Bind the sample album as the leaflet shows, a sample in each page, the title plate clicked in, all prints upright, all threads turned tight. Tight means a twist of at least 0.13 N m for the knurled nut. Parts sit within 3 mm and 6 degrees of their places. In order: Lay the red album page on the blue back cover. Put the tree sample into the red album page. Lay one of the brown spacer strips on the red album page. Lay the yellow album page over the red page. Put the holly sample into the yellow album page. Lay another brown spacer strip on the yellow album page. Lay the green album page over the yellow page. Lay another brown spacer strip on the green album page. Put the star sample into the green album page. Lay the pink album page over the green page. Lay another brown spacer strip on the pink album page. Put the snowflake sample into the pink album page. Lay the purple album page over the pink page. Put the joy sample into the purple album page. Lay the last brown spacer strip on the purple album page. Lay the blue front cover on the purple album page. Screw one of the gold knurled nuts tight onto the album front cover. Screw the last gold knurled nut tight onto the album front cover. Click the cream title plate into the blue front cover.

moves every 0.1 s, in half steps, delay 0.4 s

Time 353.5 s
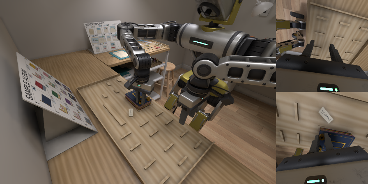C537 R508607374500600500416500555018e486539441 L551593334500600500421500439050e614527301

R500500500500610500500
R500500500500608500500
R500500500500608500500
R500500500500610500500e501494498
R500500500500610500500
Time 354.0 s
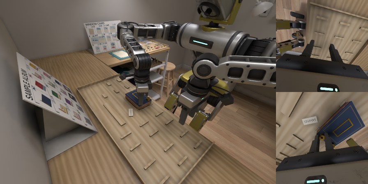C537 R508607374500600500500500600018e486538441 L551593334500600500421500439050e614527301

R500500500500608500500
R500500500498608499500
R500500500498608499500
R500500500500610500500e501492498
R500500500500610500500
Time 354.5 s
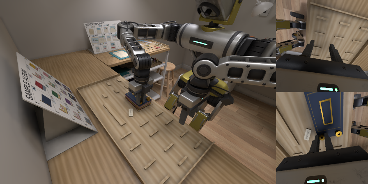C537 R508607374500600500584500554018e486538440 L551593334500600500421500439050e614527301

R500500500500608500500
R500500500501608498500
R500500500500610500500
R500500500500610500500
R500500500500608500500
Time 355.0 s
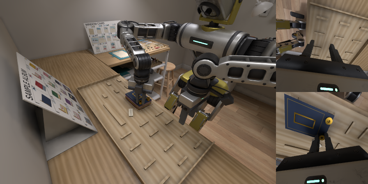C537 R508607374500600500591500459018e486537441 L551593334500600500421500439050e614527301

R500500500500608500500e501494498
R500500500500608500500
R500500500500610500500
R500500500500610500500
R500500500500602500500e501494498
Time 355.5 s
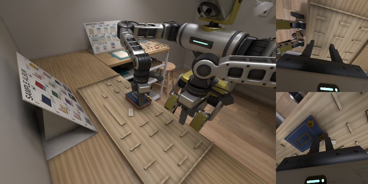C537 R508607374500600500515500401018e486537441 L551593334500600500421500439050e614527301

R500500500500564500500
R500500500500524500500
hold
hold
R500500500500500500510
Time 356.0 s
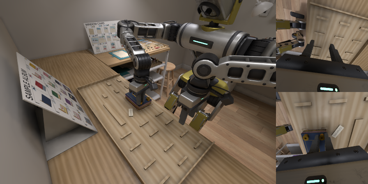C537 R508607374500600500433500426018e486536440 L551593334500600500421500439050e614527301

R500500500500500500508
hold
hold
R500500500500492500500
R500500500500456500500
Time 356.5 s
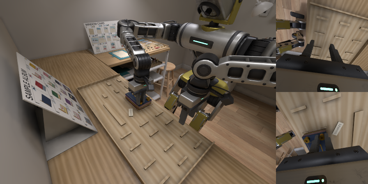C537 R508607374500600500420500440026e486535440 L551593334500600500421500439050e614527301

R500500500500414500500
R500500500500392500500
R500500500500388500500
R500500500500388500500
R500500500500388500500e500500500
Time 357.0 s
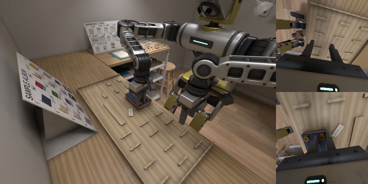C537 R508607374500600500434500425026e486535440 L551593334500600500421500439050e614527301

R500500500500388500500
R500500500500388500500
R500500500498388499500
R500500500498388499500
R500500500500388500500e501496498
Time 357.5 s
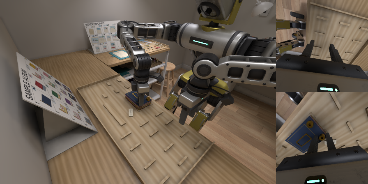C537 R508607374500600500530500405026e486537440 L551593334500600500421500439050e614527301

R500500500500388500500
R500500500500388500500
R500500500499388502500
R500500500499388502500
R500500500500388500500
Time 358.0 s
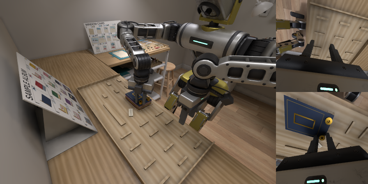C537 R508607374500600500597500476026e486537441 L551593334500600500421500439050e614527301

R500500500500388500500
R500500500500388500500
R500500500500388500500e501494498
R500500500500388500500
R500500500500388500500
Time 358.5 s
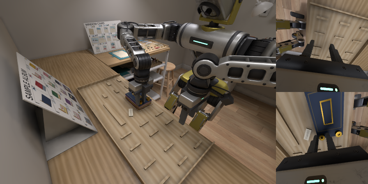C537 R508607374500600500578500563026e486538441 L551593334500600500421500439050e614527301

R500500500500388500500
R500500500500388500500
R500500500500388500500
R500500500500388500500
R500500500499388502500
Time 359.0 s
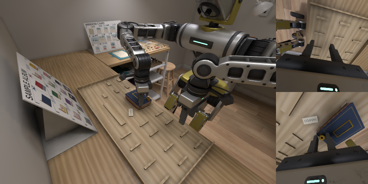C537 R508607374500600500476500597026e486538441 L551593334500600500421500439050e614527301

R500500500499388502500
R500500500500394500500e501492498
R500500500502432501500
hold
hold
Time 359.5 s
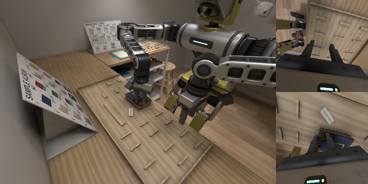C537 R508607374500600499405500530026e486539441 L551593334500600500421500439050e614527301

R500500500500500500483
hold
hold
hold
R500500500500508500500
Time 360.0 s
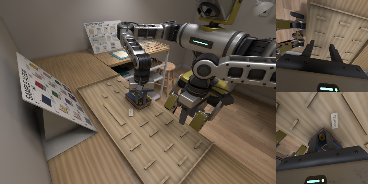C537 R508607374500600500400500490026e486538441 L551593334500600500421500439050e614527301

R500500500500546500500
R500500500498588499500
R500500500498608499500
R500500500500610500500
R500500500501612498500
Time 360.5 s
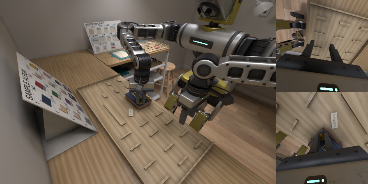C537 R508607374500600500400500496018e486538441 L551593334500600500421500439050e614527301

R500500500500612500500
R500500500500612500500
R500500500498612499500e501494498
R500500500500612500500
R500500500500612500500
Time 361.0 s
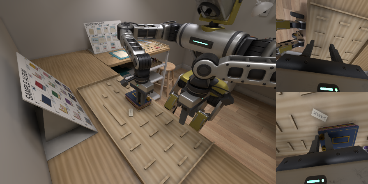C537 R508607374500600500441500581018e486539441 L551593334500600500421500439050e614527301

R500500500500612500500
R499500502500612500500
R499500502500612500500
R500500500500612500500
R500500500500612500500e501494498
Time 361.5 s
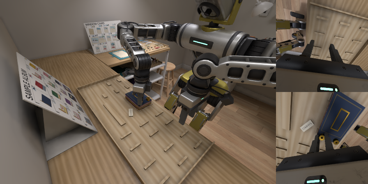C537 R508607374500600500538500592018e486538441 L551593334500600500421500439050e614527301

R500500500500612500500
R500500500500612500500
R500500500500612500500
R500500500500612500500
R500500500500612500500e501492498
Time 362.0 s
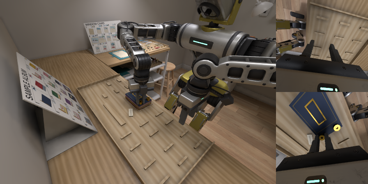C537 R508607374500600500599500516018e486538441 L551593334500600500421500439050e614527301

R500500500500612500500
R500500500500612500500
R500500500500612500500
R500500500500612500500
R500500500500612500500
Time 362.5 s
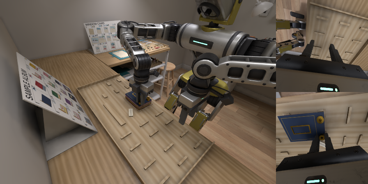C537 R508607374500600500572500431018e486537441 L551593334500600500421500439050e614527301

R500500500500612500500
R500500500500614500500e501494498
R500500500500606500500
R500500500500566500500
R500500500500524500500
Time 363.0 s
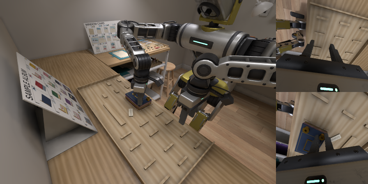C537 R508607374500600500468500405018e486537441 L551593334500600500421500439050e614527301

R500500500500504500500
hold
R500500500500500500510
R500500500500500500508
hold
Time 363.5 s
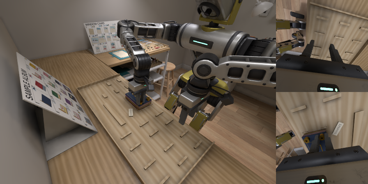C537 R508607374500600500420500440018e486536440 L551593334500600500421500439050e614527301

hold
R500500500500492500500
R500500500500454500500
R500500500500414500500
R500500500500394500500
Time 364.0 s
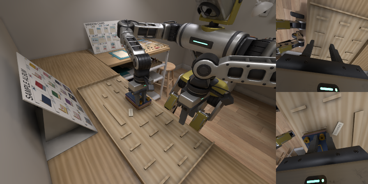C537 R508607374500600500420500440026e486536440 L551593334500600500421500439050e614527301

R500500500500388500500
R500500500500388500500e500498500
R500500500500388500500
R500500500500388500500
R500500500500388500500
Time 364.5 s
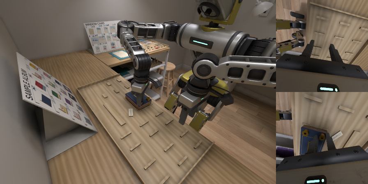C537 R508607374500600500470500405026e486537441 L551593334500600500421500439050e614527301

R500500500498388499500
R500500500498388499500
R500500500500388500500
R500500500499388502500e501496498
R500500500500388500500
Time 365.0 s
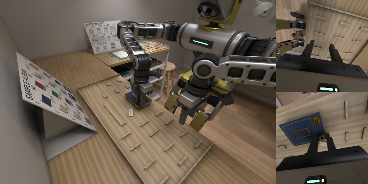C537 R508607374500600500566500425026e486537440 L551593334500600500421500439050e614527301

R500500500500388500500
R500500500500388500500
R500500500500388500500
R500500500500388500500
R500500500500388500500e500498500
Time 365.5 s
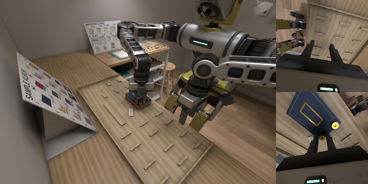C537 R508607374500600500599500517026e486538441 L551593334500600500421500439050e614527301

R500500500500388500500
R500500500500388500500
R500500500500388500500
R500500500500388500500
R500500500500388500500
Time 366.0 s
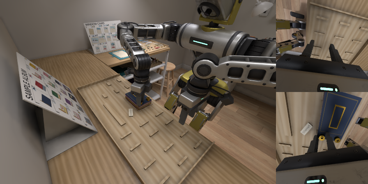C537 R508607374500600500536500593026e486538441 L551593334500600500421500439050e614527301

R500500500500388500500e501494498
R500500500500388500500
R500500500500388500500
R500500500500388500500
R500500500500396500500
